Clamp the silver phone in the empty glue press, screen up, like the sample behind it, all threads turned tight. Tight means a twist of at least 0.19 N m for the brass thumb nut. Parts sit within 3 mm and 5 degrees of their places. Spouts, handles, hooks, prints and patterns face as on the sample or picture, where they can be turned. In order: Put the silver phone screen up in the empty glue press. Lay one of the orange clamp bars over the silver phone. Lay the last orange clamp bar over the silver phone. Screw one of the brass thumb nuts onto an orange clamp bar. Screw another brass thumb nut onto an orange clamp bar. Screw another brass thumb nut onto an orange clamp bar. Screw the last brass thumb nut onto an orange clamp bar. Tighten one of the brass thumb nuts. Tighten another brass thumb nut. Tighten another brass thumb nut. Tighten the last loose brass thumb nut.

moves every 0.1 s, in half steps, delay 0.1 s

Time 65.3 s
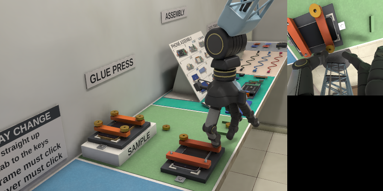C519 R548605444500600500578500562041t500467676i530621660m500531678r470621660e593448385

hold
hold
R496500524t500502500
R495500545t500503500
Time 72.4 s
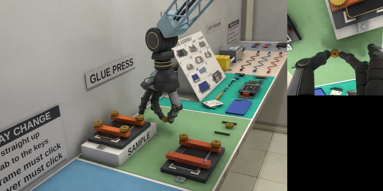C519 R512605496500600500436500577023t500475676i530600674m500521677r470600674e574471425

R495412425499432501500
R496440407500414500500
R496468395499406499500
R493486390499402499500
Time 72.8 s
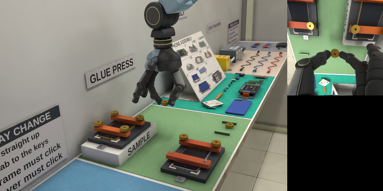C519 R511587483499600501410499543023t500475675i530599675m500521677r470599675e584461414

R494496391499402499500
R496502393497402500500
R494510391497402500500
R494522394497402500500
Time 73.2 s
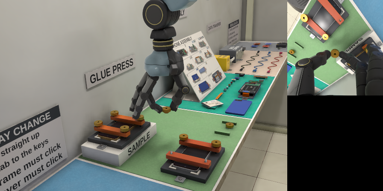C519 R510585460500600501403500475023t500475675i530599675m500521677r470599675e591455407

R496540407500416500500
R496558429499436501500
R498560456499460501500
R498550479497482500500
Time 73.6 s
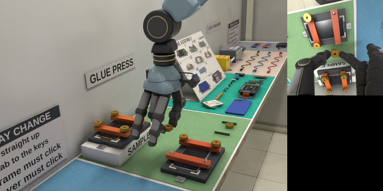C519 R509593442500600501434500425023t500475675i530599675m500521677r470599675e592453405

R500530492500494500500
R501514499500500500500
hold
hold
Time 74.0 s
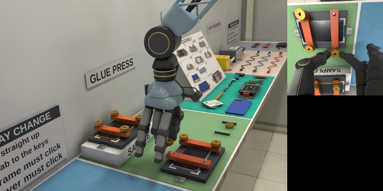C519 R509600439500600500441500419023t500475675i530599675m500521677r470599675e589455407

hold
R504508496
R508514494
R508518494
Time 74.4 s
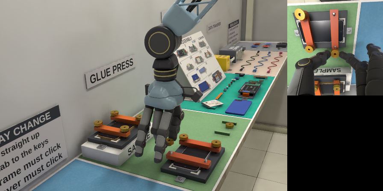C519 R509601438500600500441500420023t500475675i530599675m500521677r470599675e589456407

R506516497
R503514497
R501512499
R500510500
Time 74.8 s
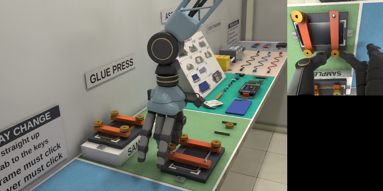C519 R510604438500600500441500420023t500475675i530599675m500521677r470599675e588456408

R500510500500506500500
R500506500500540500500
R500500500500576500500
R501496501500596500500
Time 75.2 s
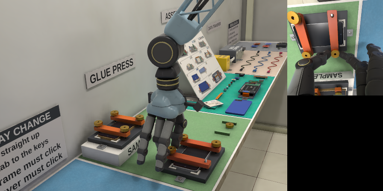C519 R510606438500600500433500426023t500476675i530599675m500522678r470599675e587457408

R501494501501600499500
R500492500501576499500
R500492500500538500500
hold
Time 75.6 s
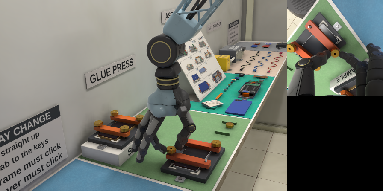C519 R510605438500600500402500481023t500476675i530599675m500522678r470599675e584456402

hold
Rt500504499m500492497
R500500500t500502500m500496499
R500502500t500499500m500501500
hold
Rm500501500
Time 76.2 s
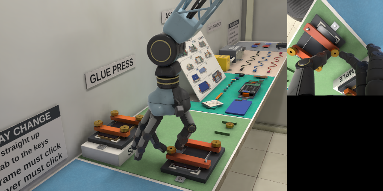C519 R510605438500600500401500485024t500475676i530599675m500522678r470599675e584455402

R500502500t500499500m500501500
R497502500t500498500m500502500
R490500499t500494500i500503498m500506500r500503498
R484496493t500492500i500514491m500507500r500514491
R480496475t500492500i500519487r500516490
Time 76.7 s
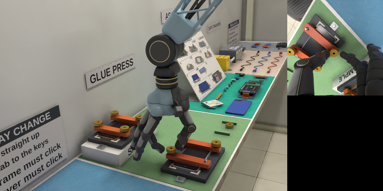C519 R509605438500600500401500485036t500469676i530603673m500528678r470603673e583456402

R475498459t500495500i500516489r500516489
R464498462i500513490r500513490
R450500482r500509492
R451502513t500503499i500505496r500506495
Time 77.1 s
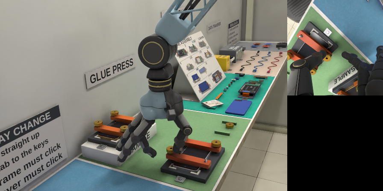C519 R503604431500600500401500485046t500461676i530620661m500530678r470620661e581456400

R459504539t500506499i500503498
R482504561t500506499
R511504566
R537502542t500500501
